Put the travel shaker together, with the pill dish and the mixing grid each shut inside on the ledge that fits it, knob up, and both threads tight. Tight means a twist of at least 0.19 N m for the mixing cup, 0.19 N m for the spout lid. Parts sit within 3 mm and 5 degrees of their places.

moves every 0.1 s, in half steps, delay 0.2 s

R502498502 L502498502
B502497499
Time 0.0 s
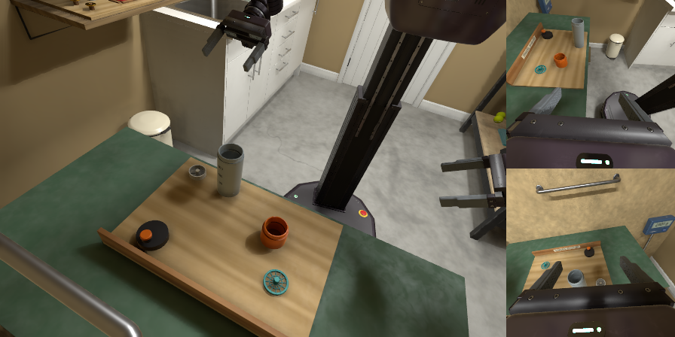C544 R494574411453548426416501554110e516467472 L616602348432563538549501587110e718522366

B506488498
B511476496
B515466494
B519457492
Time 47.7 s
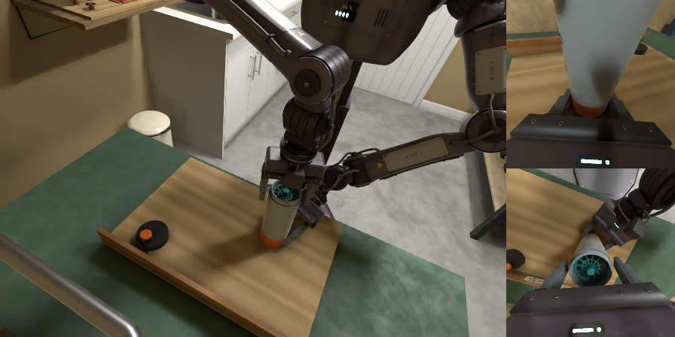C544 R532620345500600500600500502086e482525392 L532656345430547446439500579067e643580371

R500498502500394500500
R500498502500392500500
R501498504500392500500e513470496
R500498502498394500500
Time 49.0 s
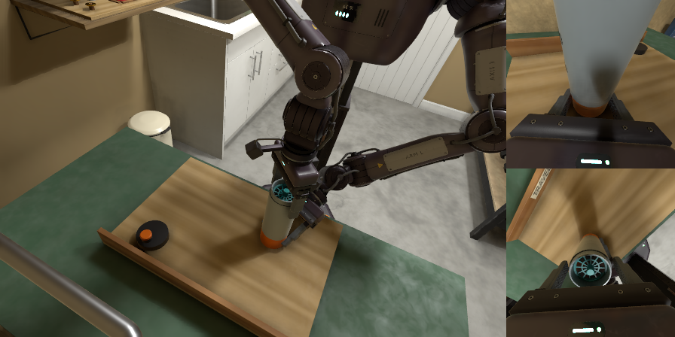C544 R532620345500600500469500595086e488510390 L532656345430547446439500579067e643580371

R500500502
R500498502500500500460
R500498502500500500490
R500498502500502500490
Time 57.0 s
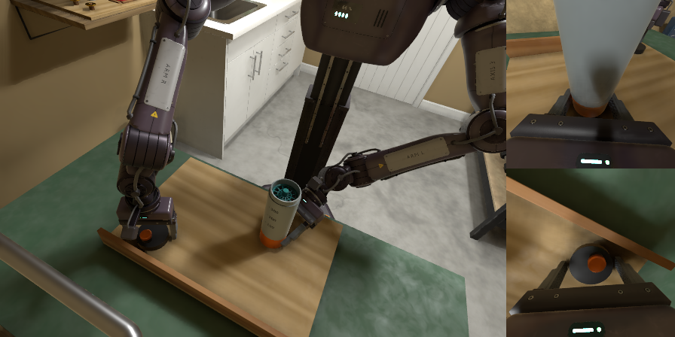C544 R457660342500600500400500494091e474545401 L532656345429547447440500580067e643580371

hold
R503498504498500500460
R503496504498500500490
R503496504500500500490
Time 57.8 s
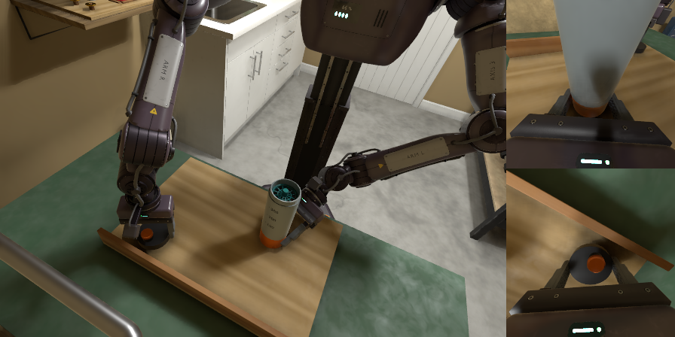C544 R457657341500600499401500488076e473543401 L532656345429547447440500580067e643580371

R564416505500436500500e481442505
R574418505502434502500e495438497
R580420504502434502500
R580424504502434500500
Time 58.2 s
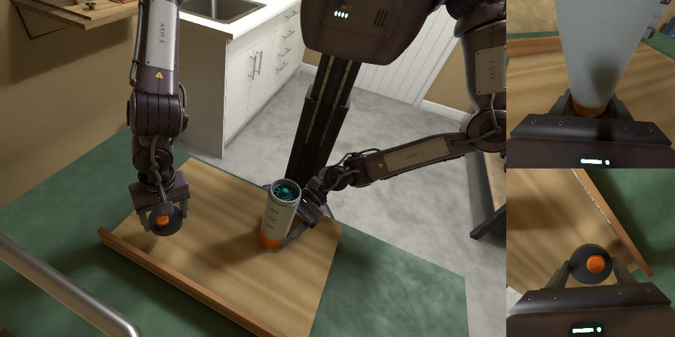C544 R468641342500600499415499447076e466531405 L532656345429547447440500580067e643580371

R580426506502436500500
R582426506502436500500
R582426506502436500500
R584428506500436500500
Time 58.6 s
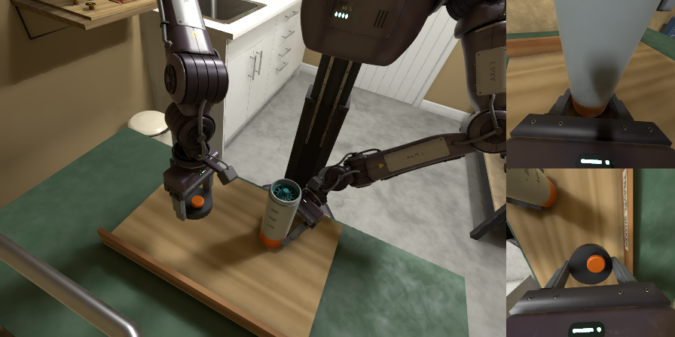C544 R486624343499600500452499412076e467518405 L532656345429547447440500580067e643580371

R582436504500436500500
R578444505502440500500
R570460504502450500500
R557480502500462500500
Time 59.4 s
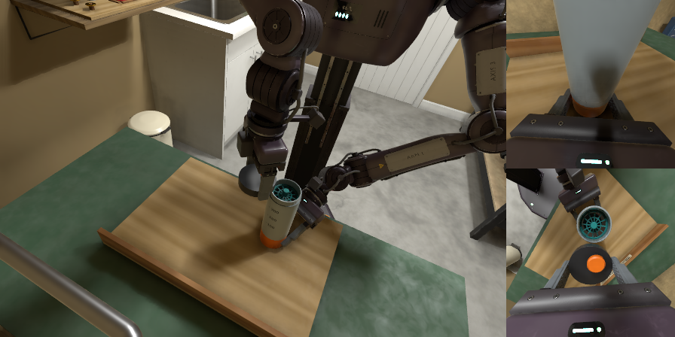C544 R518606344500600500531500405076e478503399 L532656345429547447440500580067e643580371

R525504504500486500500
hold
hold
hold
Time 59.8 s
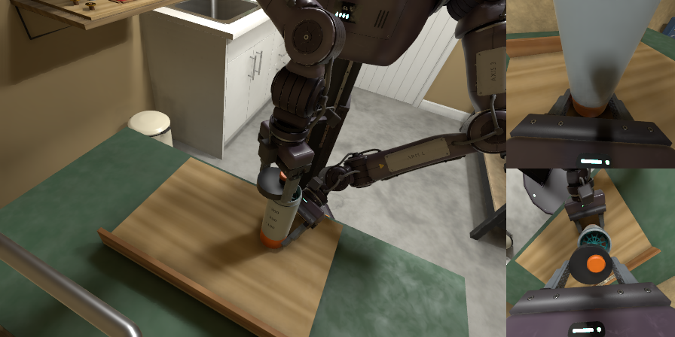C544 R526608344499600500546500411076e483503395 L532656345429547447440500580067e643580371

hold
hold
R498500502
hold
hold
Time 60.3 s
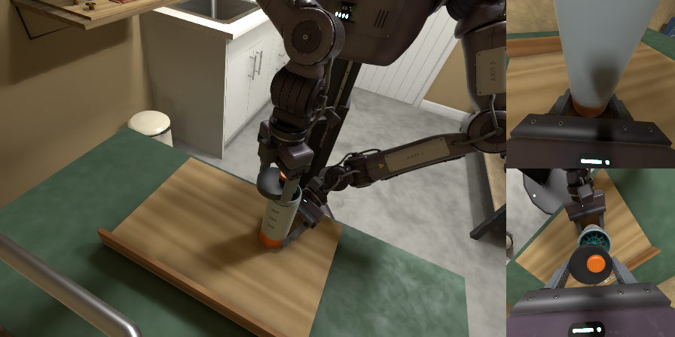C544 R525608345500600500546500411076e483503395 L532656345429547447440500580067e643580371

R519500505
R536504506
R536508506
R527510505500502500500
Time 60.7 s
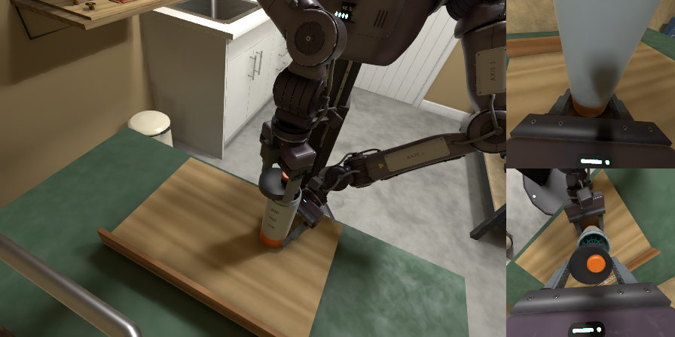C544 R528609345500600500546500411076e484503395 L532656345429547447440500580067e643580371

R515512503500514500500
R505514503500528498500
R500512502498536498500
R498510502498536500500
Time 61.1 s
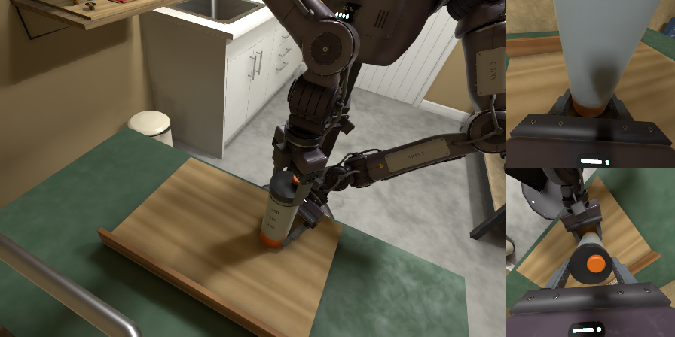C544 R533612345500600500539501408076e487506392 L532656345429547447440500580067e643580371

R499506504500536500500
R500502502500534500500 L500498502
R500502502500520500500
hold
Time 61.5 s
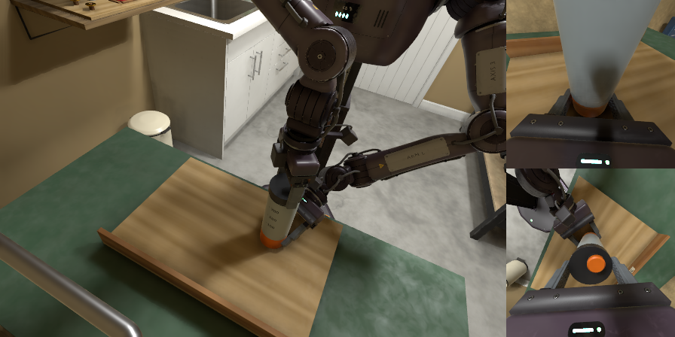C544 R532613345500600500512500401076e485509392 L532656345429547447440500580067e643580371

hold
R500502502500544500500
R500502502500586500500e494518499
R500504502500600500500
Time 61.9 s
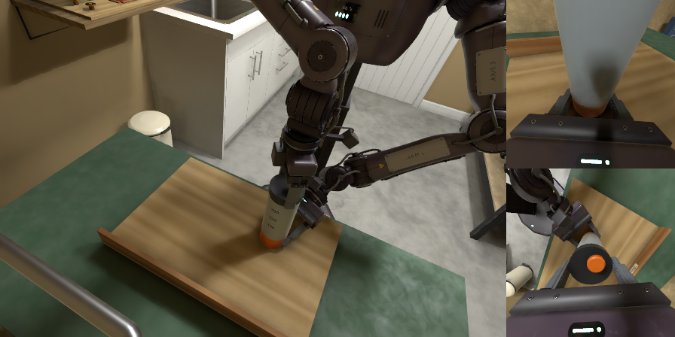C544 R532613345500600500502500400076e485510392 L532656345429547447440500580067e643580371

R498504502498602500500
R498504502498602500500
R500504502500602500500e494514501
R500502502500602500500e502508498
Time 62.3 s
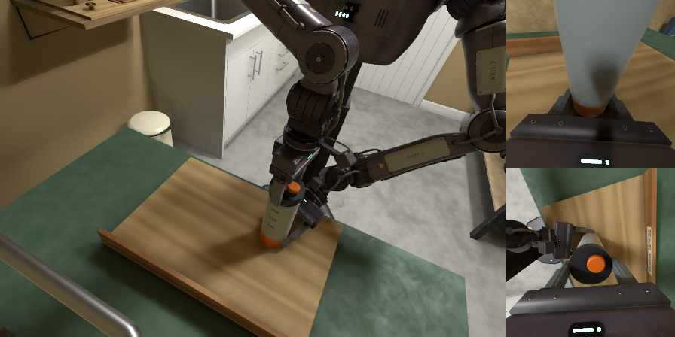C544 R532613345500600500432500427076e483514392 L532656345429547447440500580067e643580371

R500504502498600500500e502508498
R500504502498600500500e498502500
R498504502498602498500e500504500
R498502502500602500500e500500500
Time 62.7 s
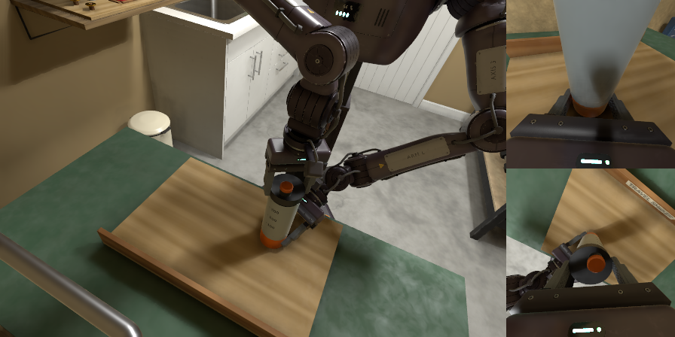C544 R533613345500600500400500495076e483517392 L532656345429547447440500580067e643580371

R500502500500602500500
R500504502498602500500e504506497
R498504502498602500500e500498500
R498504502498600500500e500498500
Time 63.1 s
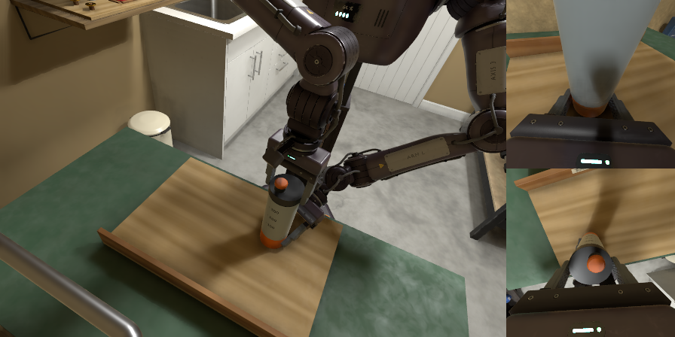C544 R533614345500600501426499567076e483517392 L532656345429547447440500580067e643580371

R498502502498602500500e498506500
R498504500500602500500e504504497
R498504500500602500500e504504497
R500504502498602500500e500500500
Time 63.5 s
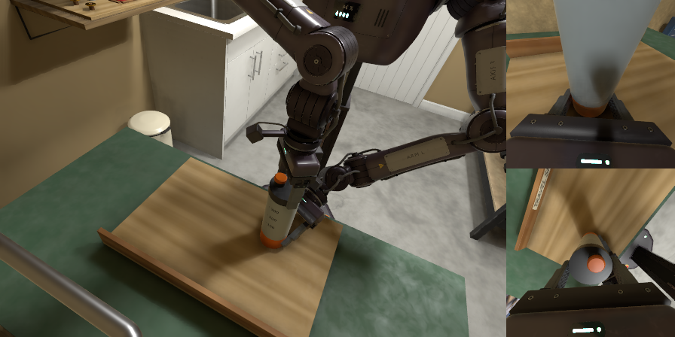C544 R533614345500600500494500600076e482517392 L532656345429547447440500580067e643580371

R498504502498602500500e500502500
R498504502498602500500e498508500
R498504502498602500500e504506497
R498504502500600500500e504504497
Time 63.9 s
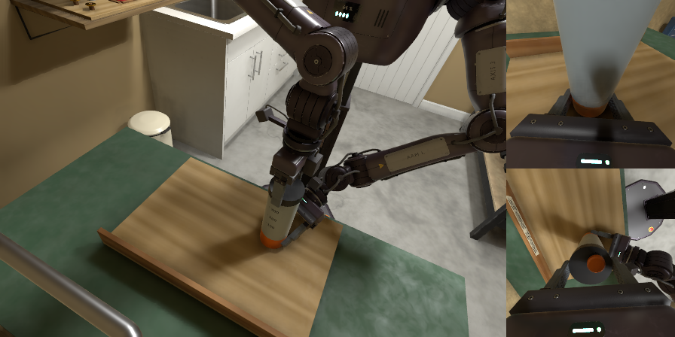C544 R533614345500600500566500575076e483517392 L532656345429547447440500580067e643580371

R498504502500602500500e506498497
R498504502498602500500
R498504502498594500500
R498502502500558500500
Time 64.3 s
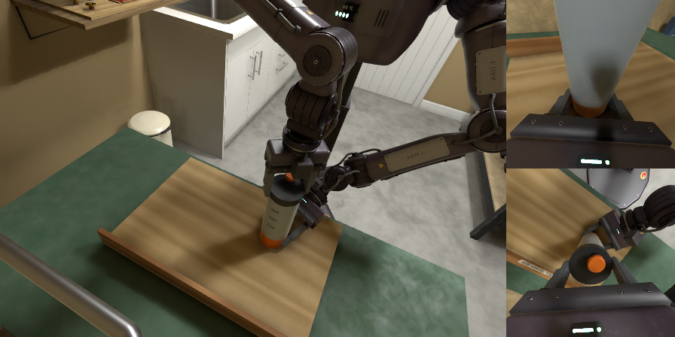C544 R533614345500600500600500508076e483517392 L532656345429547447440500580067e643580371

R498502502500520500500
hold
hold
R500498502
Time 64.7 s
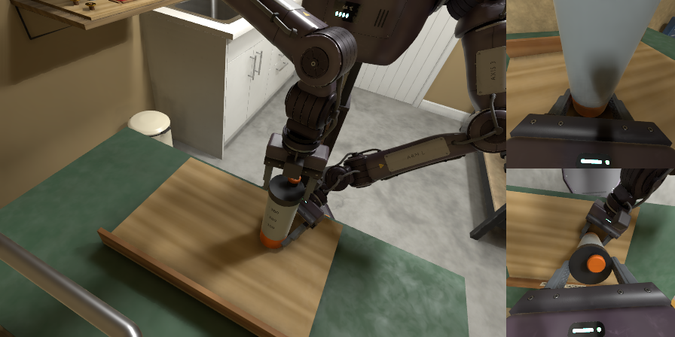C544 R532614345500600500596500472076e481520392 L532656345429547447440500580067e643580371

hold
hold
hold
R500498502500500500515
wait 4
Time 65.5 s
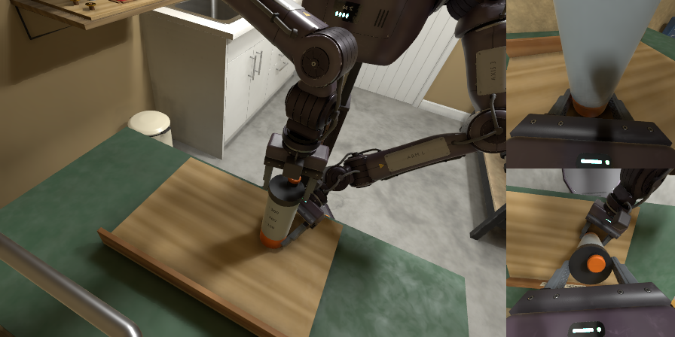C544 R532614345500600501596500472076e482520392 L532656345429547447440500580067e643580371

hold
R501500504500498500500
R501502504498464500500
R501502504498420500500
R500502502500400500500e510476496
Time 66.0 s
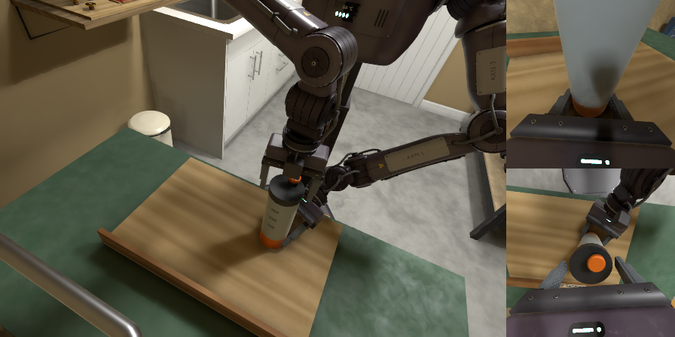C544 R532614345500600500596500473091e482520392 L532656345429547447440500580067e643580371

R500500502500396500500
R500498502500394500500
R500498502500394500500e515474495
R500498502498396500500
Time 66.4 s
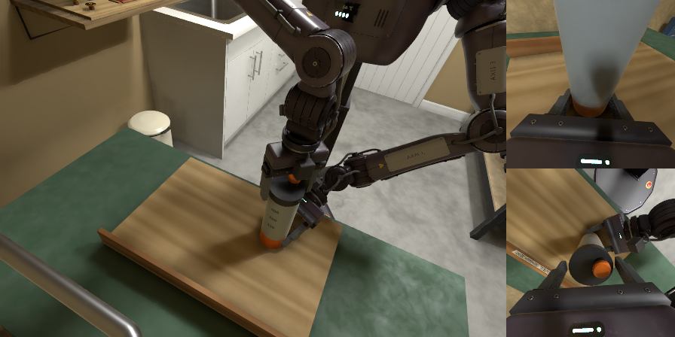C544 R532615345500600500591500541091e483515392 L532656345429547447440500580067e643580371

R500498502498396500500
R501498504500396500500e520472497
R500498502500394500500
R500498502500394500500
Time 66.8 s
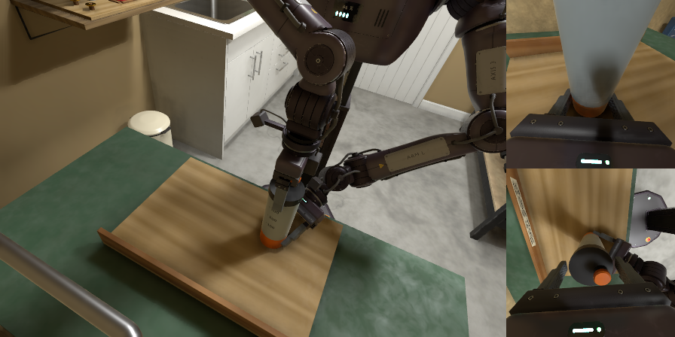C544 R532614345500600500534500594091e485510392 L532656345429547447440500580067e643580371

R500498502500394500500
R500498502498396500500e514486498
R500498502498396500500e506492499
R501500504500396500500e504502497
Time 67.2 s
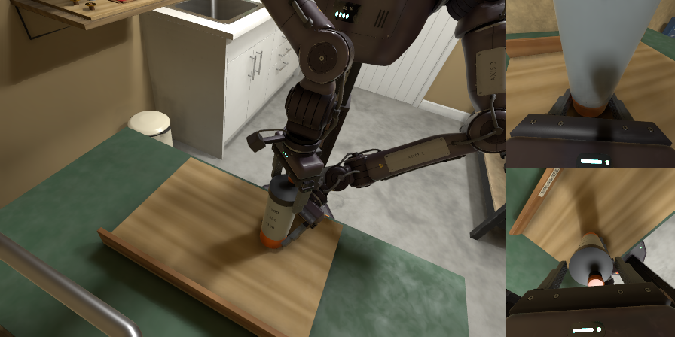C544 R532614345500600500454500589091e489504391 L532656345429547447440500580067e643580371

R501500504500396500500e500508498
R500500502500394500500e500506498
R498498502500394500500e504500497
R500498502500396500500e502502498
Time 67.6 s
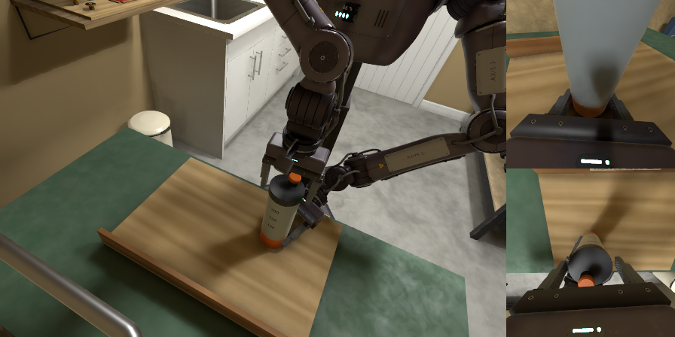C544 R533614345500600500404500529091e490503391 L532656345429547447440500580067e643580371

R500498502500394500500e504502497
R500500502500394500500e504504497
R500498502500396500500e502500500
R500498502500396500500e502498500
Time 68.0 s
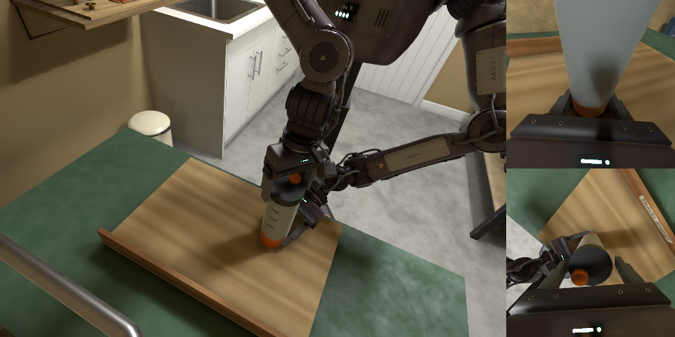C544 R532614345500600500413500450091e490502391 L532656345429547447440500580067e643580371

R500498502500394500500e498506498
R501500504500394500500e500506498
R499500504500396500500e502498500
R500498502500396500500
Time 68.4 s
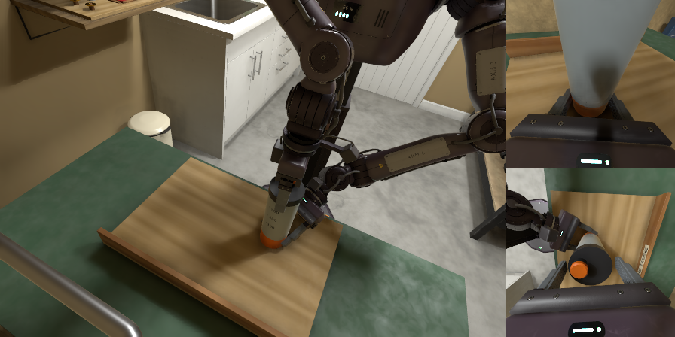C544 R533614345500600500476500403091e490503391 L532656345429547447440500580067e643580371

R502498502500398500500
R500498502500430500500
R500498502500474500500
hold
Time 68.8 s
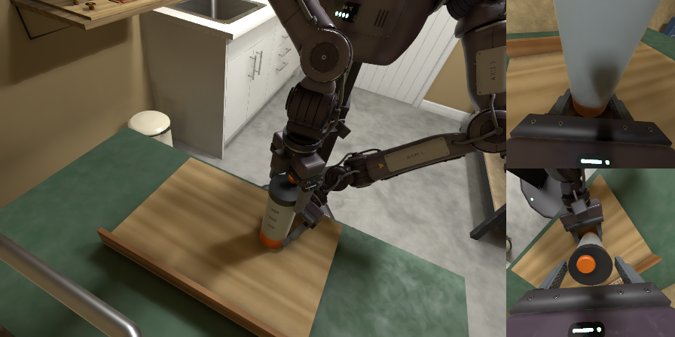C544 R532614345500600500553500415091e493500391 L532656345429547447440500580067e643580371

hold
R499500504500500500460
R499498504500500500460
R500498502500500500460
R500498502500500500460
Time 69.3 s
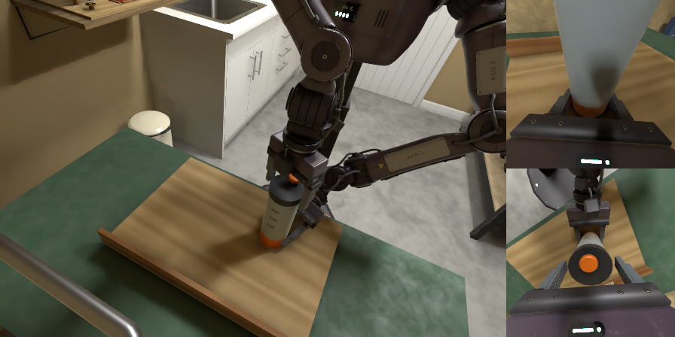C544 R532614345500600500563500422091e493499391 L532656345429547447440500580067e643580371

R500500502500500500490
R500500502500500500490
R500500502500504500490
R501500504500536500500
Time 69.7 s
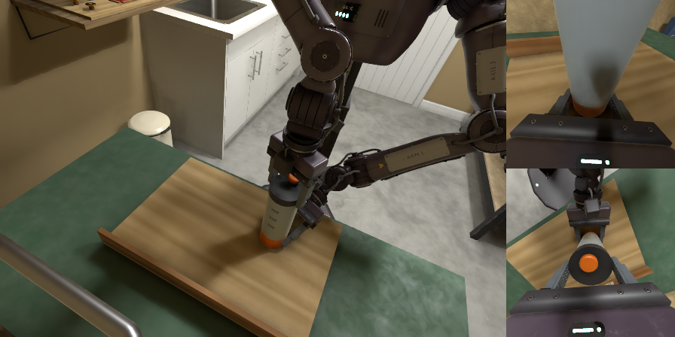C544 R532614345500600500563500422076e493499391 L532656345429547447440500580067e643580371

R501500504498576500500
R500500502500598498500
R498500502500604498500
R500500502500602500500
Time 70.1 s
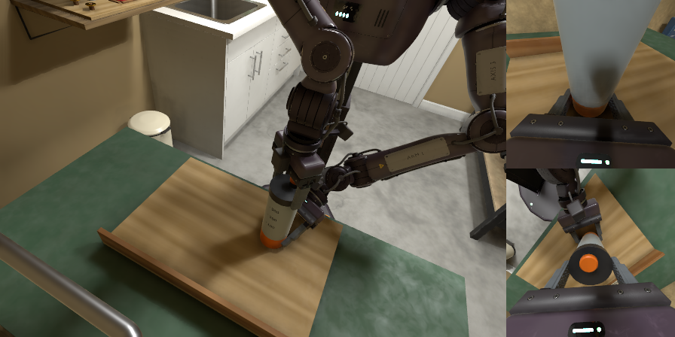C544 R533614345499600500529500404076e491501391 L532656345429547447440500580067e643580371

R500500502500602500500
R500500502498602500500
R500500502498604500500
R500500502498604500500
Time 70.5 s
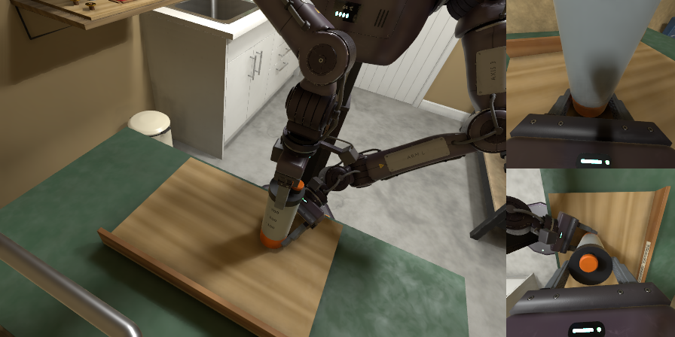C544 R532614345500600500452500412076e487508391 L532656345429547447440500580067e643580371

R500500502498602500500
R500500500498602500500e496522499
R500500500498602500500
R500500502498602500500e496516501
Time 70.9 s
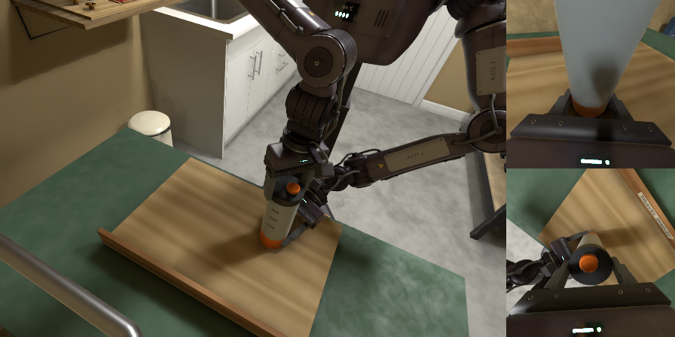C544 R532615346500600500404500473076e483515392 L532656345429547447440500580067e643580371

R500500502498602500500e498508500
R500500500498602500500e504504497
R500500500500604500500e506498497
R498500502498604500500
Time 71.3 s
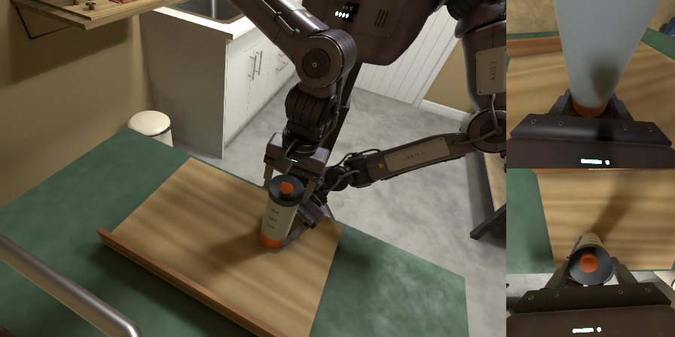C544 R533615346500600500413500549076e482518392 L532656345429547447440500580067e643580371

R498500502498602502500e500500500
R498500502500602500500
R500500502500602500500e506496497
R500500502498604502500
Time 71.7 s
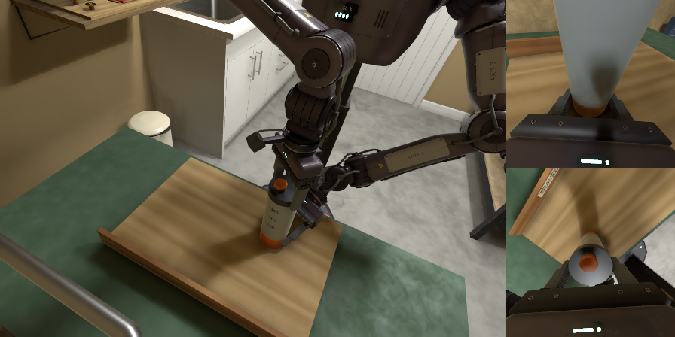C544 R532615345500600500473500596076e482518392 L532656345429547447440500580067e643580371

R500500502500604502500e504498497
R498500502500602500500
R498500502500602500500e506500497
R500500502500602500500e506496497
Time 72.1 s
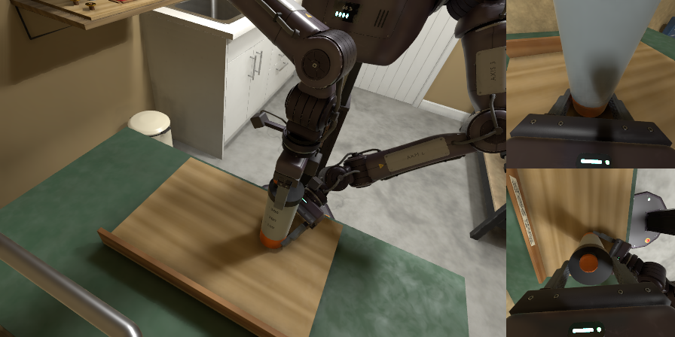C544 R532615345500600500550500586076e482518392 L532656345429547447440500580067e643580371

R500500502500602500500e506498497
R500500502500604500500e504506497
R500500502500600500500
R501500504500568500500
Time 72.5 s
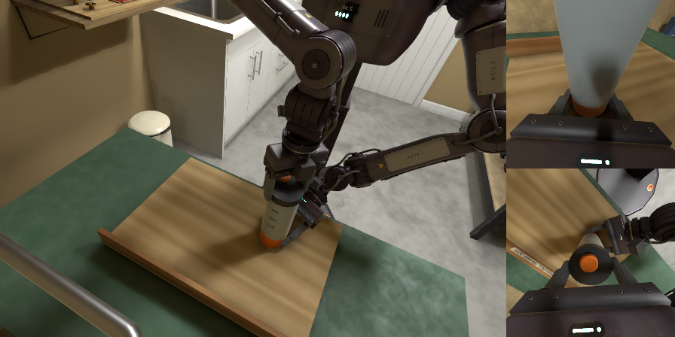C544 R532615345500600500597500525076e483518392 L532656345429547447440500580067e643580371

R499500504500526500500
hold
R500500502
R500500502500500500515
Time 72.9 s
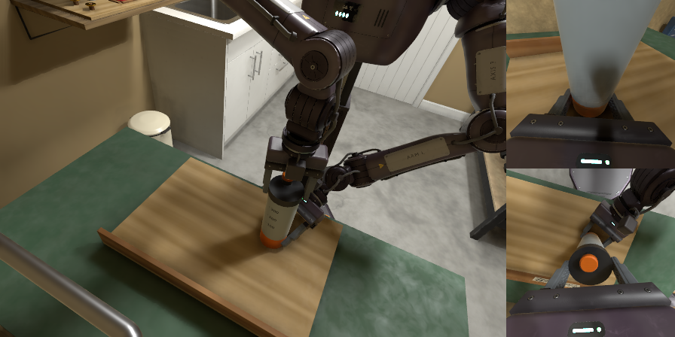C544 R532615345500600500599500485076e482520392 L532656345429547447440500580067e643580371

hold
hold
hold
hold
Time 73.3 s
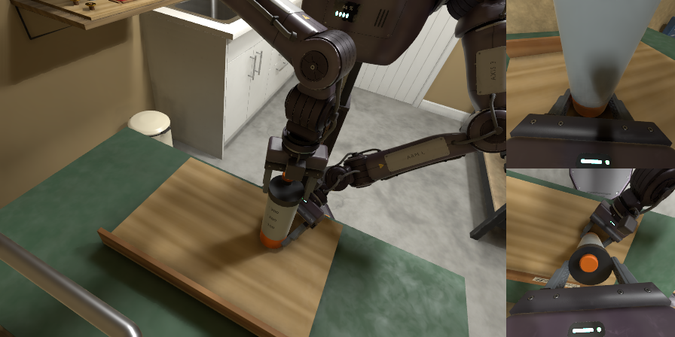C544 R532615345500600500599500485076e482520392 L532656345429547447440500580067e643580371

hold
R500498502500496500500
R500498502500468500500
R500498502500430500500e510476496
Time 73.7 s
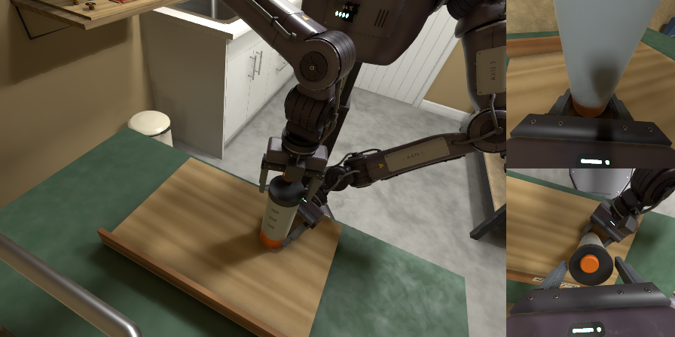C544 R532615345500600500599500485091e482520392 L532656345429547447440500580067e643580371

R503498504500410500500
R502498502498406500500
R500498502500406500500
R499498504500406500500e515476495
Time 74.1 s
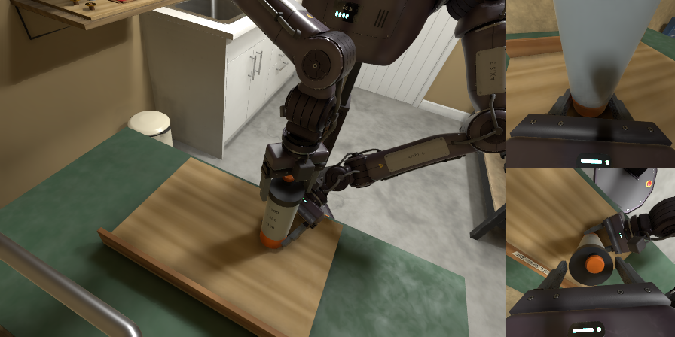C544 R532615345500600500592500538091e483517392 L532656345429547447440500580067e643580371

R500498502500406500500
R500498502500406500500
R500498502500408500500e516476497
R500498502498408500500
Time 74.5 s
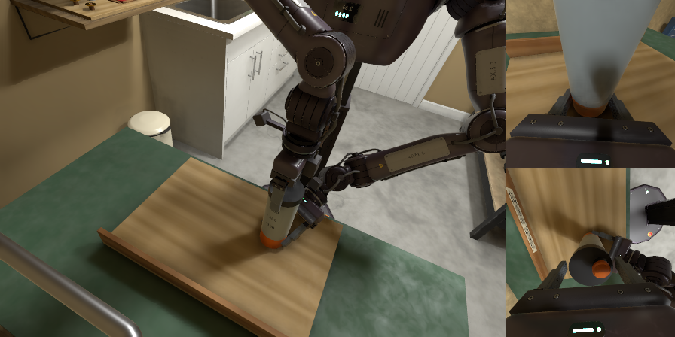C544 R532615345500600500544500590091e485511391 L532656345429547447440500580067e643580371

R501498504500406500500
R501498504500408500500e520476497
R500500502500438500500
hold
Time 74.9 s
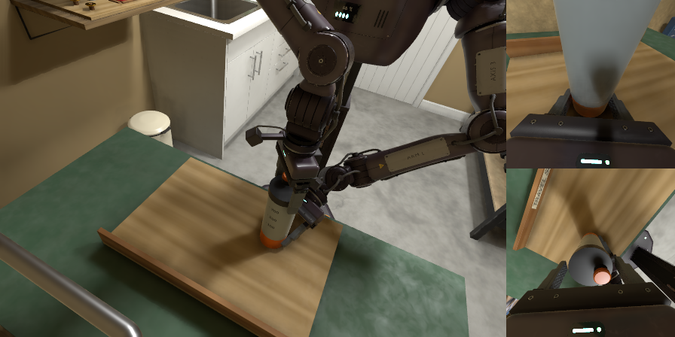C544 R532615346500600500474500597091e488506391 L532656345429547447440500580067e643580371

hold
R498498502498500500460
R500498502500500500460
R500498502500500500460
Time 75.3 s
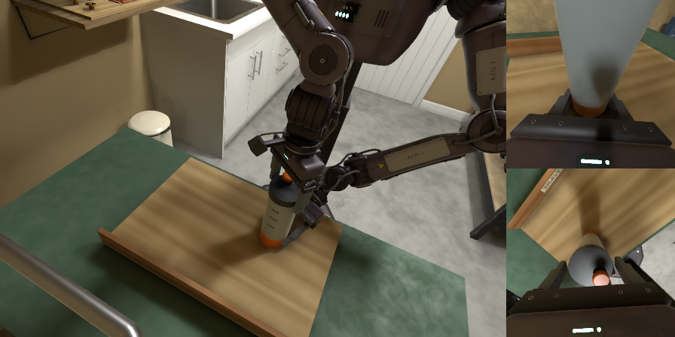C544 R532615345500600500456500590091e490504391 L532656345429547447440500580067e643580371

hold
hold
R500498502500500500460
R500498502500502500490
